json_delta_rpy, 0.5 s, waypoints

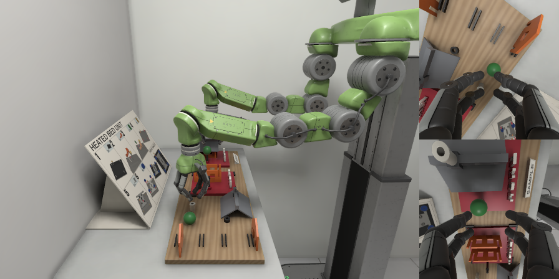R 557 -233 156, 0 0 -100, -100 3 0, 59, tips 18 -38 147, 18 37 147, -18 38 147, -18 -38 147. L 637 223 131, -1 -1 -100, 89 45 -1, 16, tips 18 16 146, 18 -17 146, -18 -16 146, -18 16 146. Base. Camera 596 978 582, -2 -94 -33, -100 2 -1

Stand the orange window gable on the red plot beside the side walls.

{"right": {"position": {"x": 0.0, "y": 0.5, "z": 0.1}, "rotation": {"roll": -0.1, "pitch": 0.0, "yaw": 0.0}, "thumb": {"thumb_x": 0.0, "thumb_y": -0.2, "thumb_z": 0.0}, "index": {"index_x": 0.0, "index_y": 0.4, "index_z": 0.0}, "middle": {"middle_x": 0.0, "middle_y": 0.4, "middle_z": 0.0}, "ring": {"ring_x": 0.0, "ring_y": -0.1, "ring_z": -0.1}}, "left": {"position": {"x": 32.2, "y": 113.8, "z": -6.9}, "rotation": {"roll": 0.6, "pitch": -0.5, "yaw": -26.2}, "thumb": {"thumb_x": 0.0, "thumb_y": 0.1, "thumb_z": 0.0}, "index": {"index_x": 0.0, "index_y": -0.1, "index_z": 0.0}, "middle": {"middle_x": 0.0, "middle_y": -0.5, "middle_z": 0.0}, "ring": {"ring_x": 0.0, "ring_y": -0.4, "ring_z": -0.1}}}
